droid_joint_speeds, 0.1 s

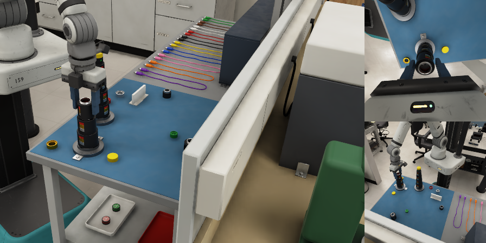R joints 4 27 114 0 38 -113, 536 -34 141, 0 0 -100, 95 33 0, 53. Torso joints 544. Base. Camera 1400 -607 732, -56 64 -52, 72 69 6

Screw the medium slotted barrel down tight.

[0.02, -0.03, 0.03, 0.04, -0.01, -2.16, 0.52, 0.000, 0.000, 0.000, 0.00]
